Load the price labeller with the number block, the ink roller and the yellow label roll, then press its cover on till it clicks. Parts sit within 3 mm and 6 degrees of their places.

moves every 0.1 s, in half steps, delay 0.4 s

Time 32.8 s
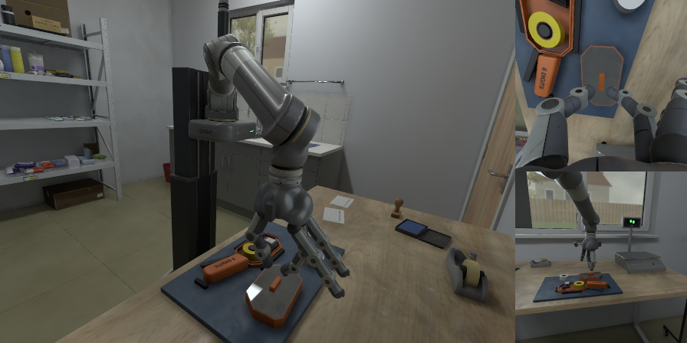C516 R515579361501600500588499453019t500477675i530624657m500520678r470624657e474472443

R500516500
R500524500
R501528498t500502501m500497500r500502498
R500528500500502500500t500504499i500499501m500492497r500501499
R500524500t500502500i500500499m500496499r500502498
R500516500t500505500m500495500
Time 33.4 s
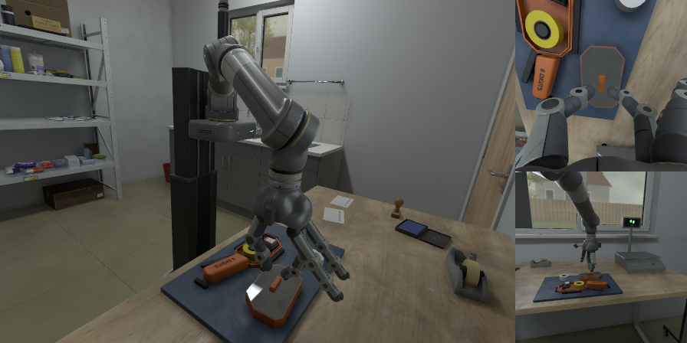C516 R515582361501600500588499453021t500477675i530625657m500521678r470623659e474474443

R502508501i500501499
Rm500502501
R500502500t500505500
Rt500501499m500498499
Rt500507497i500500499m500486495r500501499
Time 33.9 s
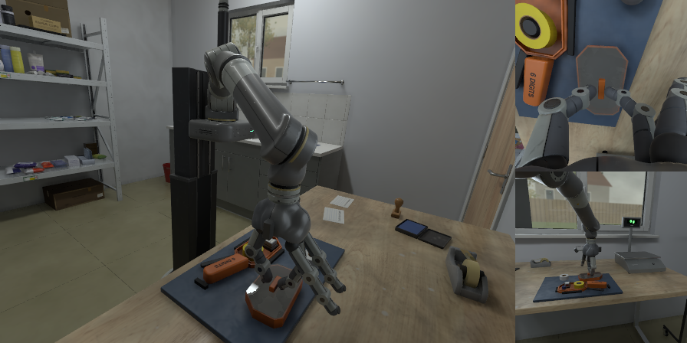C516 R515587361501600500588499452010t500482676i530621660m500515678r470622659e475478442

R500500500t500513494i500496503m500475489r500497503
R500492500t500517492i500493506m500471486r500493506
R500482500i500494505r500491507
R499462502t500518492i500495504r500491506
R501450503500504500500i500495503m500474487r500493505e489466510
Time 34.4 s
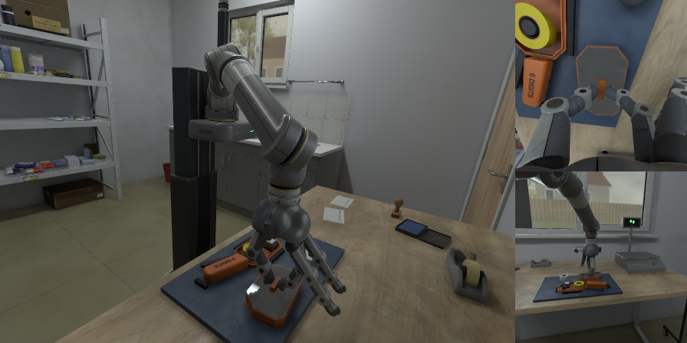C516 R515587361501600500588499453006t500484675i530617664m500513677r470620661e475478442

R498460508500516500500i500496503r500494504e489468507
R496478514500532500500r500492505e491472507
R496492523500554500500i500501499r500495503
R494498529500572500500
R495498536500582500500r500497501e527450521
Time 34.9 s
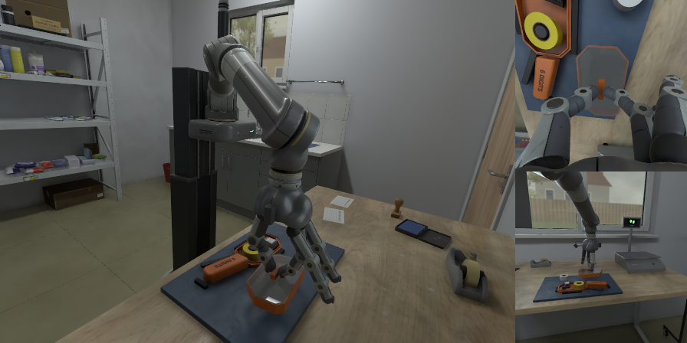C516 R515578362501600499583499445005t500485675i530607671m500513677r470608670e473471443

R493498540502590501500e539446528
R494498538500594500500r500496502e531454525
R491500539500596500500r500495502
R490500541501596498500
R492498542501596498500r500496502
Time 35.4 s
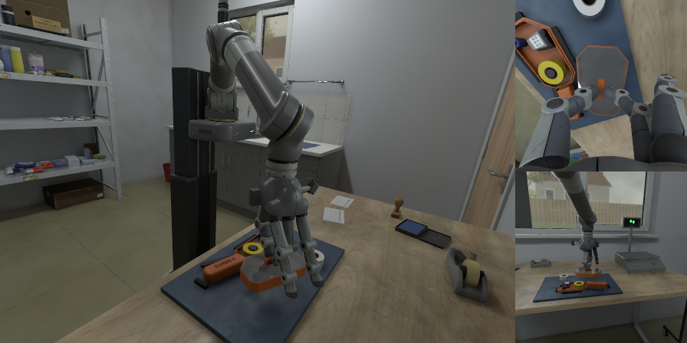C516 R514577370500600499532499405005t500485675i530603673m500513677r470602673e477459449

R493498543502596501500
R494498541502596501500
R493500540500596500500
R493500540500596500500
R493500540500596500500e529478526
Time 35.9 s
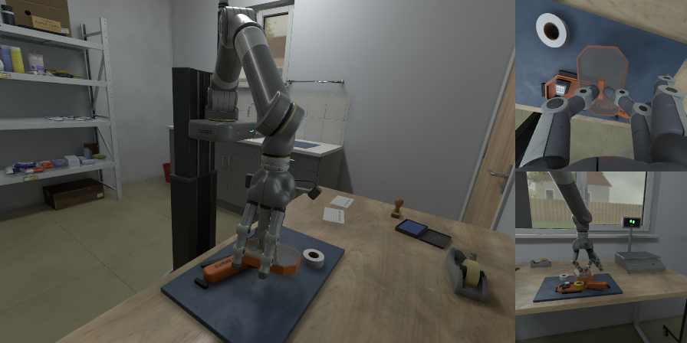C516 R511577383500600499436499423005t500485675i530603674m500513677r470596676e484448456

R493500540502596501500e528480528
R493500540502594501500e530482527
R494500538500588500500e530484527
R494498529499572502500e526488522
R496500523501554503500
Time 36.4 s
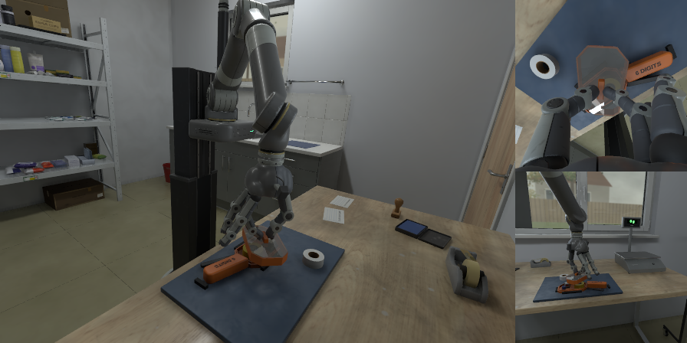C516 R509578392500600500400500497005t500485675i530603674m500513677r470596676e492441463

R497504512502534501500
R499508506500516500500
R501506503500506500500
R499504502
hold
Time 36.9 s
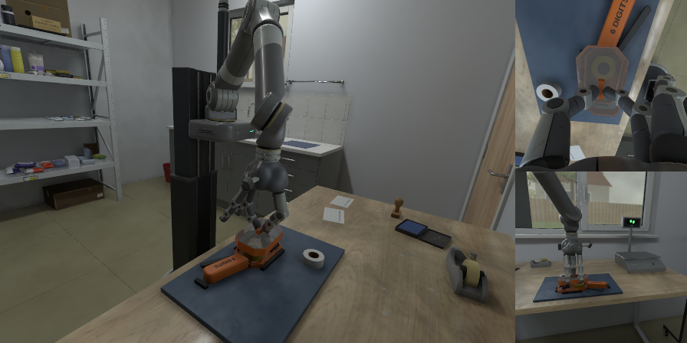C516 R508578400499600500417499556005t500485675i530603674m500513677r470596676e499439469

hold
hold
hold
hold
R500502500497500498500
R500504500496502495500
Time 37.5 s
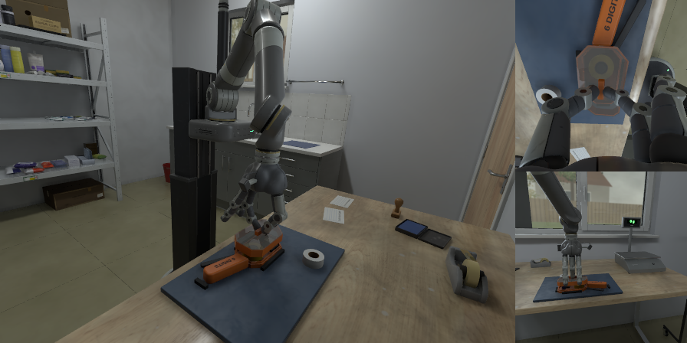C516 R507579400499600500419499558005t500485675i530603674m500513677r470596676e499439469

R499506502
R499510502
R502516501
R502516501
R500514500
R500512500
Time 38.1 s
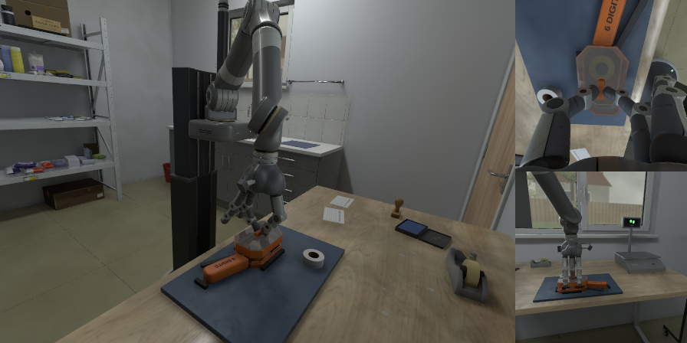C516 R507581400501600499419502559005t500485675i530603674m500513677r470596676e498439468

R500514500
R500516500
hold
hold
R500506500
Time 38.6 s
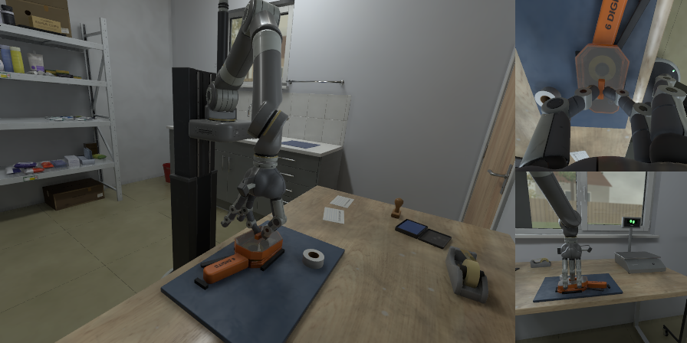C516 R508582400501600498419502559005t500485675i530603674m500513677r470596676e498440467

R500496500
R500488500
R499480502
R499486502
hold
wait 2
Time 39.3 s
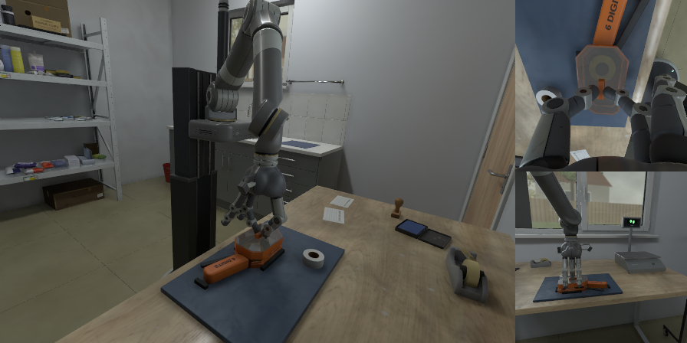C516 R508580400501600498419502559005t500485675i530603674m500513677r470596676e498439469

hold
R500500500498500496500
R500502500496500495500
R497506501498500496500
R499512502499500497500
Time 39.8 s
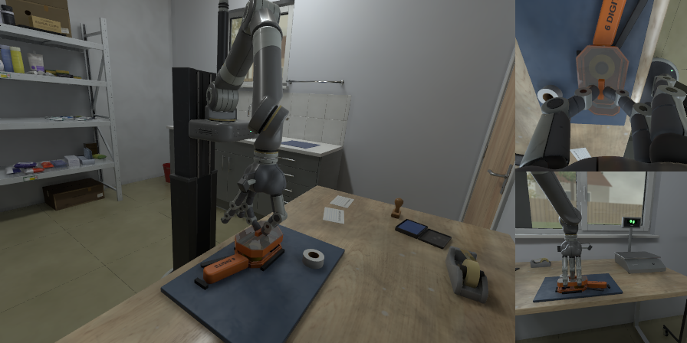C516 R508580400501600499419502559005t500485675i530603674m500513677r470596676e498439469

R500516500
R500516500
R500514500
R499516502
hold
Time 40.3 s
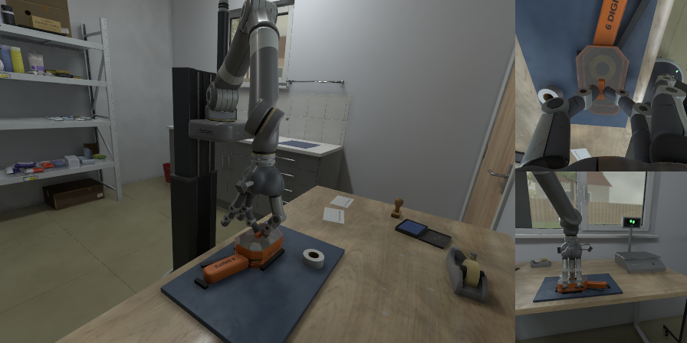C516 R508582400504600497419505559005t500485675i530603674m500513677r470596676e496439467

R499518502
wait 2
R499506502
R499494502
R499482502
R499474502
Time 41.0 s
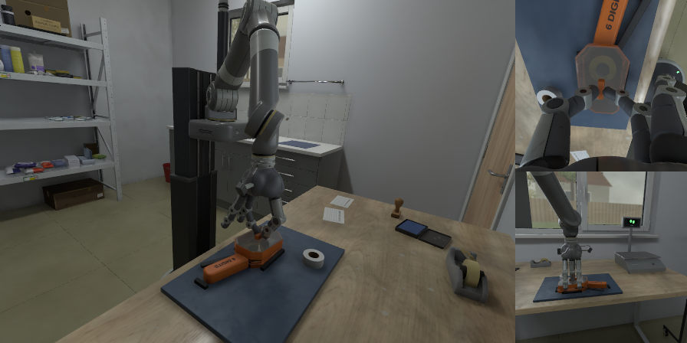C516 R508582400504600496419506559005t500485675i530603674m500513677r470596676e497439467

R500482500
hold
hold
Rt500517492m500473486r500499500
hold
